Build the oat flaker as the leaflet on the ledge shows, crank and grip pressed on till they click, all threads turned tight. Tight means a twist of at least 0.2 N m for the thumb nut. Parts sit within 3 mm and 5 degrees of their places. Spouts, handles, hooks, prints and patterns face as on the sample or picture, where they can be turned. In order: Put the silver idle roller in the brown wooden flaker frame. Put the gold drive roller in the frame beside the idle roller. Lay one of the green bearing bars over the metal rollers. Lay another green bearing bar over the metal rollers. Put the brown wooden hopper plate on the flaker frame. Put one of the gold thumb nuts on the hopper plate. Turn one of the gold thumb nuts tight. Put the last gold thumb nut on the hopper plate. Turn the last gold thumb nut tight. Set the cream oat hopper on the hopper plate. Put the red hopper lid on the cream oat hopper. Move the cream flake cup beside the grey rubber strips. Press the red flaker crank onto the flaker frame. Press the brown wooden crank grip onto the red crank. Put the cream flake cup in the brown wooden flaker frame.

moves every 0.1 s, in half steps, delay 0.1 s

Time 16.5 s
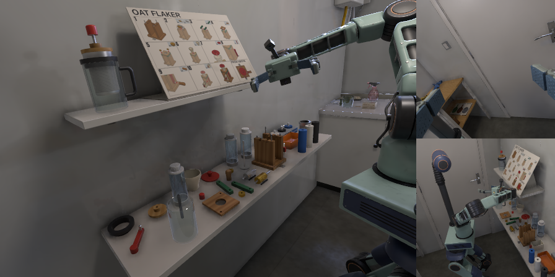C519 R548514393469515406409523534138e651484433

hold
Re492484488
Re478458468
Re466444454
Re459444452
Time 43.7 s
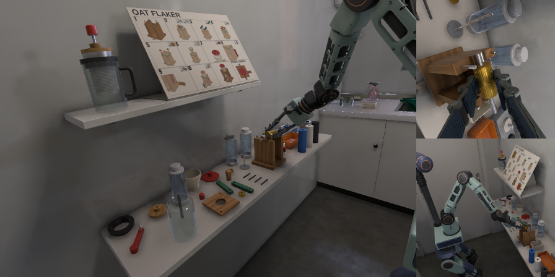C519 R567577479449566556455425548029e591469380

R502506501
R500508500
R501510498
R501510498
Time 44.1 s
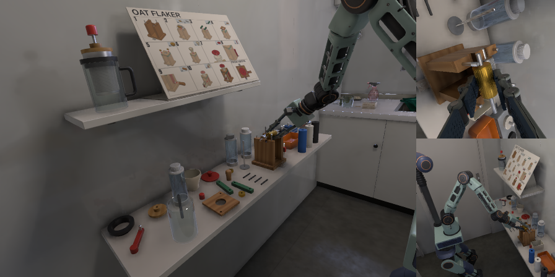C519 R568579480451566556454425548029e590469381

R501510498
R500510500
R500510500
R500510500
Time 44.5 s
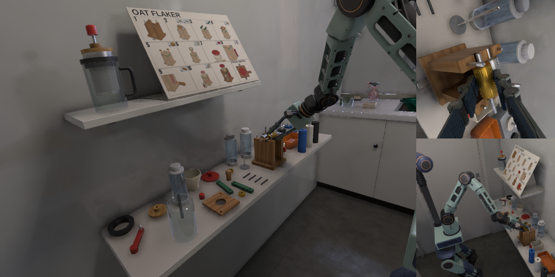C519 R568582480450566556454425548029e589471383

R501510498
R501510498
hold
R500498500
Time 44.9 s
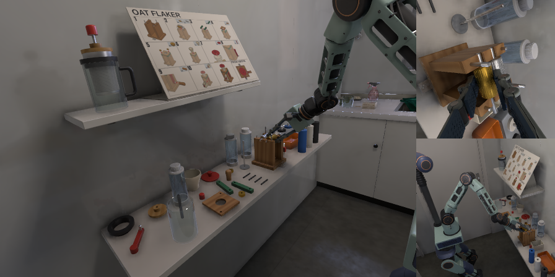C519 R568584480450566557455425548029e588472384

hold
hold
hold
hold
hold
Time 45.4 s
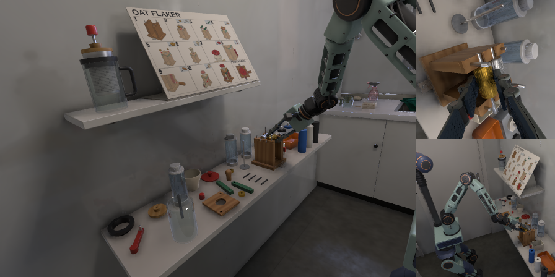C519 R568584480451566556454425548029e588472384

R500500500500500500511
hold
R500500500
hold
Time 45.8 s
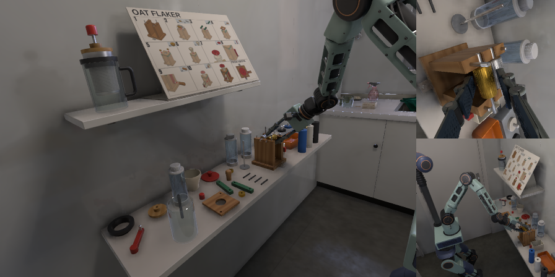C519 R568583480451566556454425548040e588472384

hold
hold
hold
hold
R510488491
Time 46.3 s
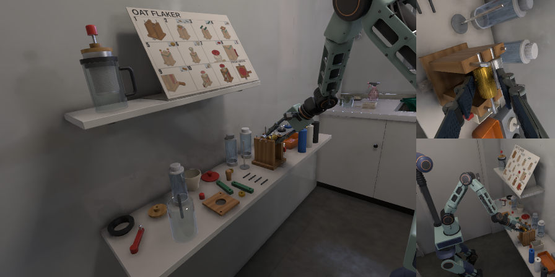C519 R568583480451566556454425548040e588472384

R518476481
R523468475
R523468470499502502500
R521470457487514510500
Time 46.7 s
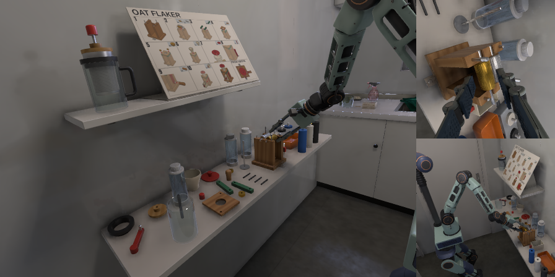C519 R572578476451566557455425548040e592468380

R516476444474528522500
R494492429465540529500
R470510417460548531497
R451524418463546528500
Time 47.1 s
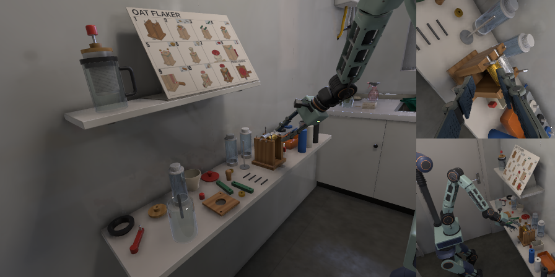C519 R572575462452569555482431571040e600460369

R441532425467542528497
R434536433469540524500
R429536440472536523500
R424538442472536523500
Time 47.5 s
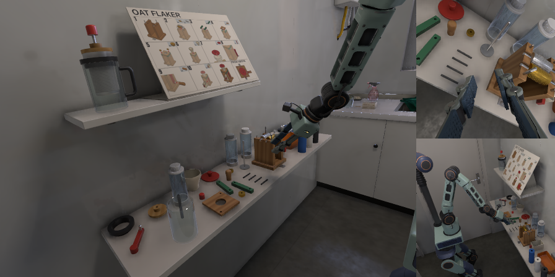C519 R559582446454572552521451585035e600458362

R422540446472538523497
R424544448472540523500e436522488
R424544453473542526500e423528478
R428546459472544528500e420534475
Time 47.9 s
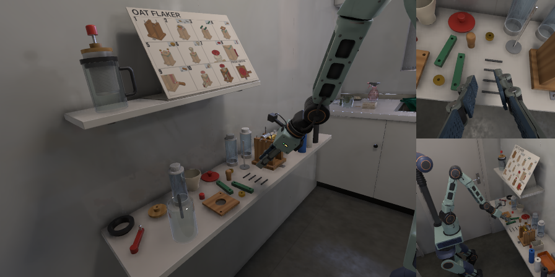C519 R542591435456575550553477582032e588462360

R435546464473544526500e424538474
R452538481483528517500e437536480
R469530492e450530485
R487516499e473518492
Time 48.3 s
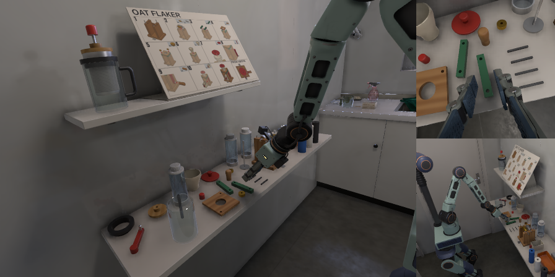C519 R529600428457576549574499568032e572469354

R498504499
hold
hold
R493512508e483514504
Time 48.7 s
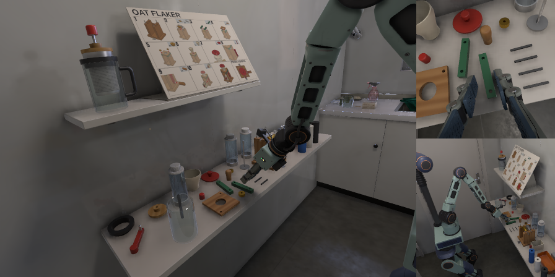C519 R528601428456576549573499568032e569472353

R487526516e465528506
R484530519e458536503
R484528518497500501500e460536499
R485526516
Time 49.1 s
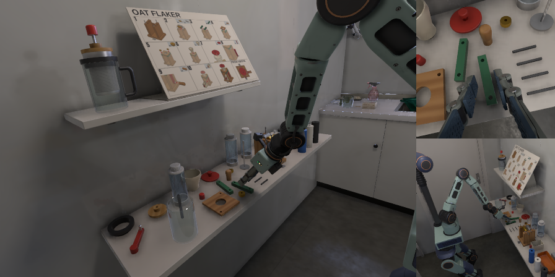C519 R525606431456576548573499568032e563477354

R488522515500500500500
R491518512e476524495
R493514508e478522491
hold
